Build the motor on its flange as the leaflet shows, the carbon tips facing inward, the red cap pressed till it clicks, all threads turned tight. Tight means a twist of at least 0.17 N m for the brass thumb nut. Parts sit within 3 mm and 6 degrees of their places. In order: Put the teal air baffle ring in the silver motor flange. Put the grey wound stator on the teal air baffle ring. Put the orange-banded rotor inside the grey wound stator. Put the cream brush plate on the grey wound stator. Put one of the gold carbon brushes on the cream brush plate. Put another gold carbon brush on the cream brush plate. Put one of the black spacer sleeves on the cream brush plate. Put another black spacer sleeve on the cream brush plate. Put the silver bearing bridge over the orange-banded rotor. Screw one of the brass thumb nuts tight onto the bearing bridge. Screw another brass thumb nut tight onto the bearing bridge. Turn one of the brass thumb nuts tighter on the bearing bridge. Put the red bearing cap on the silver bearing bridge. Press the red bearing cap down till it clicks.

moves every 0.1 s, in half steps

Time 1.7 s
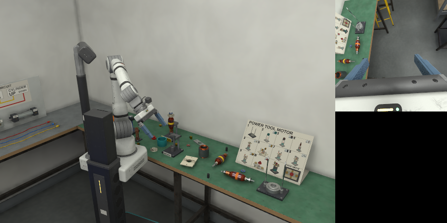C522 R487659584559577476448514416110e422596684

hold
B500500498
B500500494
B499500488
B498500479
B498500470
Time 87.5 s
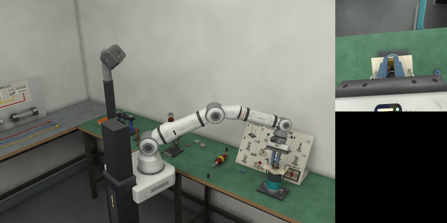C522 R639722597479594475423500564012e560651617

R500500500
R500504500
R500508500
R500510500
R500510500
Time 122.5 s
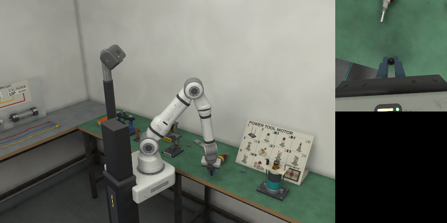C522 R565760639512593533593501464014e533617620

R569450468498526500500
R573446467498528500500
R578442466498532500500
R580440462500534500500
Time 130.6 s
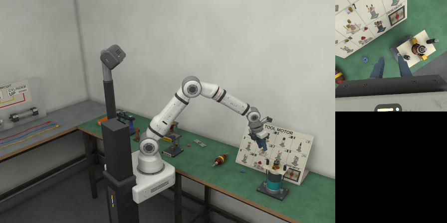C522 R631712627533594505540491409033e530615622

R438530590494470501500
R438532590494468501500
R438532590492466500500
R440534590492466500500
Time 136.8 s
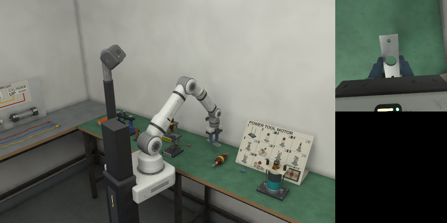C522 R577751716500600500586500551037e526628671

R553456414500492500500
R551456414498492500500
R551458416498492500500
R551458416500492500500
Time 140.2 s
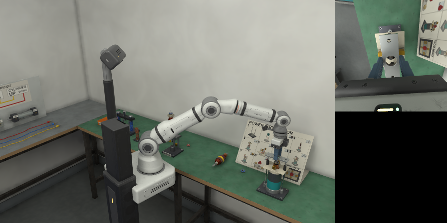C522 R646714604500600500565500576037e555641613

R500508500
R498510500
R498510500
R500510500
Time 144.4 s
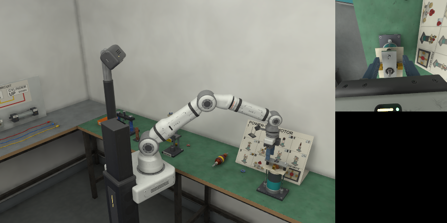C522 R639717612500600500561500579054e548632618

R429488574500480500500
R426490578500478502500
R426492580502478502500
R426494580502478500500
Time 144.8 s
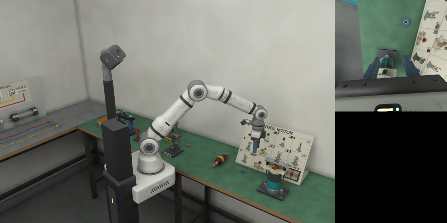C522 R622715630500600500547500588054e536620625

R426496580500476500500
R426498580500476500500
R426502580500474502500
R426502580500472502500
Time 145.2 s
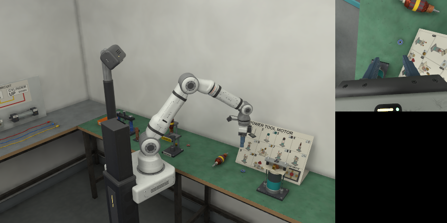C522 R606715646500600500530500595054e525612632

R426502580502472500500
R426504580502472500500
R426506578500470502500
R426508580500470502500
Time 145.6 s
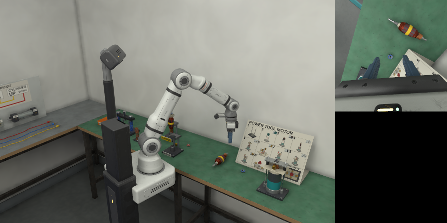C522 R591716663500600499510501600054e516608637

R426508580502468500500
R426510578502468500500
R426512578500468500500
R428514580500466500500
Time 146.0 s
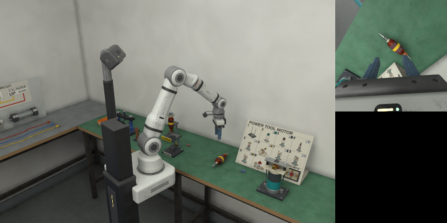C522 R577717677500600500490500599054e509605643

R428514580502466500500
R426514578502466502500
R426516578500466502500
R428520578500466500500
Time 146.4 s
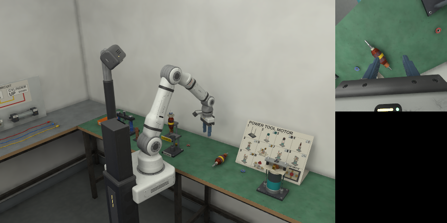C522 R560721696500600499462501593054e504605649

R428522578502466500500
R429522576502466500500
R429524576500466500500
R428528578500466500500
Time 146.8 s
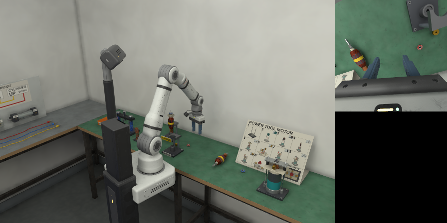C522 R545726712500600499441501581054e500607657

R429530576502468502500
R431532574502470502500
R431534574502470500500
R431540574500470500500
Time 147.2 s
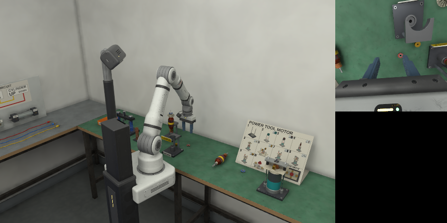C522 R530733728500600500424500565054e497611668

R433544573500472500500
R436548571502474500500
R436554567502478500500
R447548555500484500500
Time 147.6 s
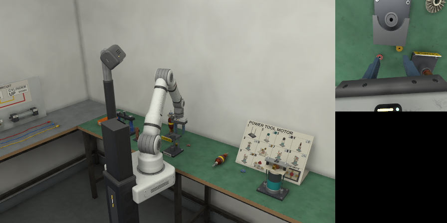C522 R516743743500600500413501549054e493618681

R472528531500490500500
R492508509
hold
hold
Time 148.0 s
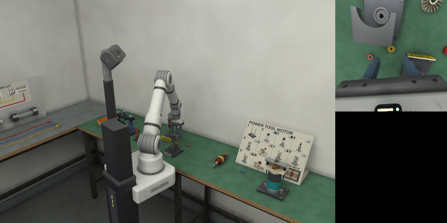C522 R512747747500600500411501546054e492621685

R500526500502500502489
R500552498
R500568498
R500566500
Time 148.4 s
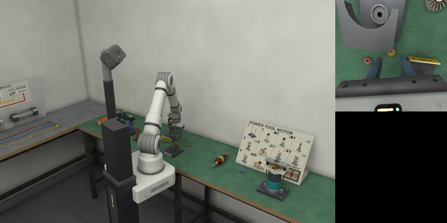C522 R512755747499600500411499545043e493626690

R498562500
R498558500
R500546500
R500530500
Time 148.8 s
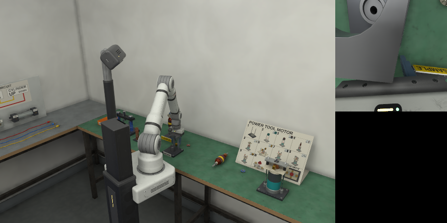C522 R512768747499600500411499546043e495633696

R500514500
hold
hold
hold
R500498500500502500460
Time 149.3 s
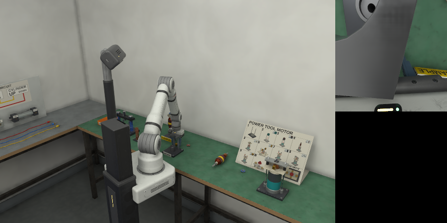C522 R512769747499600500411499546043e496634697

R500498500500502500460
R500500500500500500460
R500500500500500500463
hold
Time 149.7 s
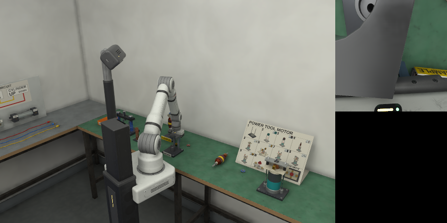C522 R512769747499600500411499546024e496634697

hold
R509492496
R524480492500504500500
R548470481500508500500
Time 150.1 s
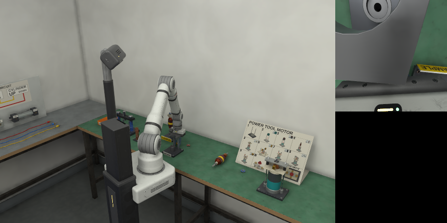C522 R515767746499600500412499548024e497633695

R572466463
R585466447
R588466435
R584464431498496498500
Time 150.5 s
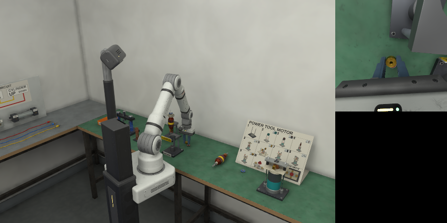C522 R533760734499600501413499549024e505627687

R580462430498492498500
R579462427498492500500
R579462427500492500500
R577462425500490500500
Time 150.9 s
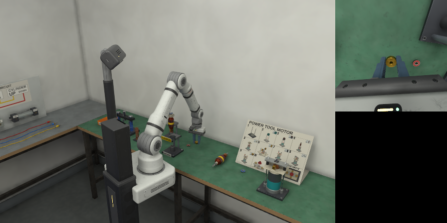C522 R549752719499600501410499544024e512622675

R575462425498488500500
R575462425498488498500
R574462422498488498500
R574462420500488500500
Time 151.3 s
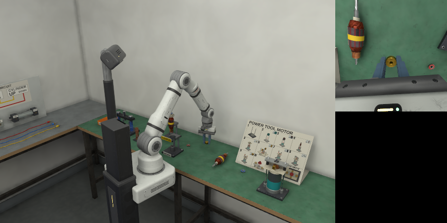C522 R565744703500600500406500535024e517617663

R572462420500488500500
R574462422498488500500
R572462422498486500500
R570464420498486500500
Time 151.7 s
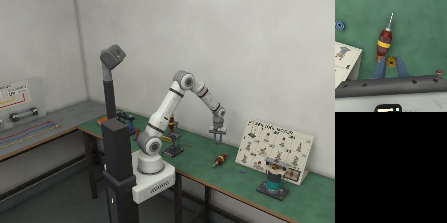C522 R581736687499600500403499526024e521615653

R571462418500486498500
R571462418500484498500
R570464420498484500500
R570464420498484500500
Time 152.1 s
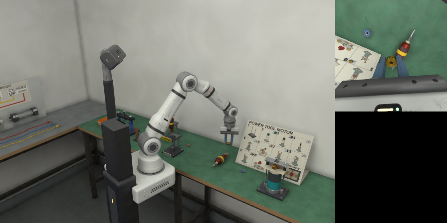C522 R595728670499600500401499515024e525614644

R569464417498486500500
R567464415500486500500
R569464415500484500500
R569466415500484500500
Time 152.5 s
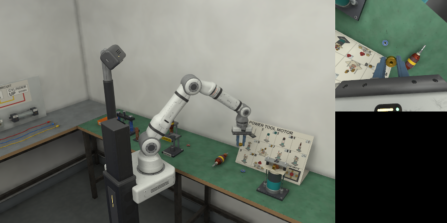C522 R610721652499600500400499504024e530616636

R567466415498486500500
R565466415498486500500
R565468413500486500500
R564470410500488498500
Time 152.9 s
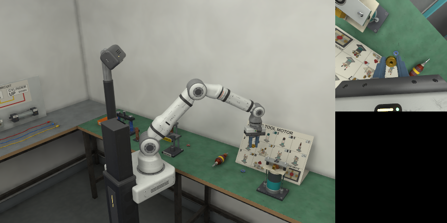C522 R624714634499600500400499493024e537621628

R562472408500488498500
R558476409
R551484412498500500500
R536502427498504500500
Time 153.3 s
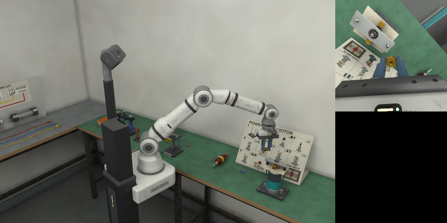C522 R635710615499600500400499490024e545628620

R518522457
R505526483
hold
R498504500
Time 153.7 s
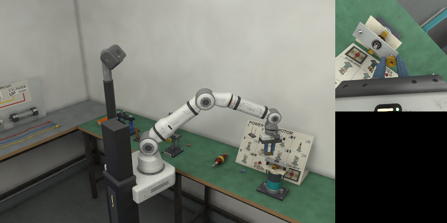C522 R637714611500600500400499491024e547631617

R498500502
hold
R500500502
R500506500
R500510500
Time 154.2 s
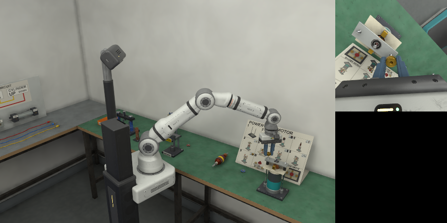C522 R636714612500600500400500491024e547631617

R500510500
R500510500
R500510500
R500512500
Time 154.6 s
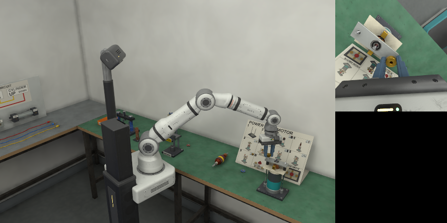C522 R637716611500600500400500491024e548631617

R500514502
R498510502
R498510502
hold
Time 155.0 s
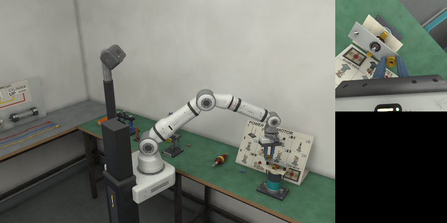C522 R637718611500600500400500491024e548632617

R500498502
hold
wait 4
R498498502500544500500
R498500502500588500500
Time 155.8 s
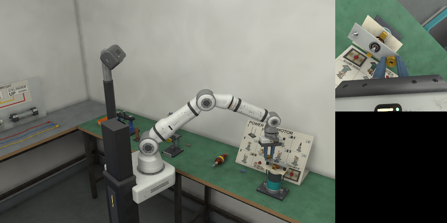C522 R637718611500600500400500502024e548632617

R498500502502608500500
R498500502500608500500
R498500502500608500500
R498500502500608500500
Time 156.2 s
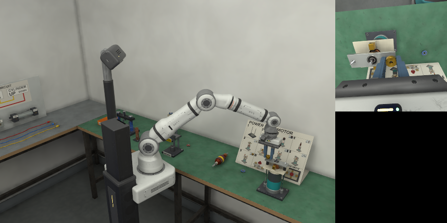C522 R637719611500600500429500571024e548632617

R500498502500608500500
R500498502500608500500
R500498502500608498500
R500498500500608498500
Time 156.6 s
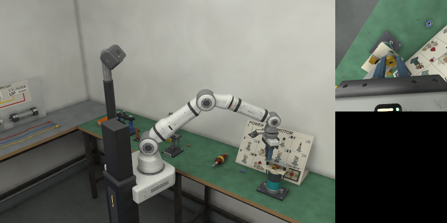C522 R637719611500600500500500600024e548632617

R500500500500608500500
R500500500500608500500
R498500500500608500500
R498498500500608498500
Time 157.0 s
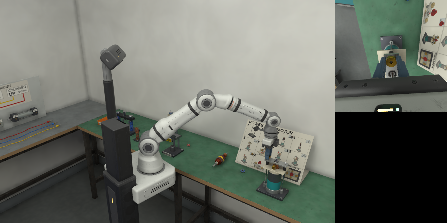C522 R637719611499600500563501578024e548632617

R498498500500608498500
R498500500500608500500
R498500500500608500500
R498500500500606500500
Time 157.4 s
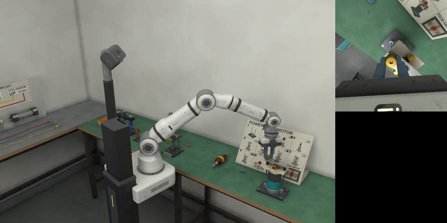C522 R637719612500600500600500502024e548632617

R498500500500606500500
R498500500500608498500
R498500500500608498500
R498500500500608500500
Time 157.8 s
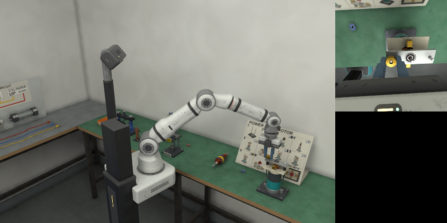C522 R637719611500600500579500439024e548632617

R498498500500608500500
R498498500500602500500
R498498500500564500500
R498498500500526500500
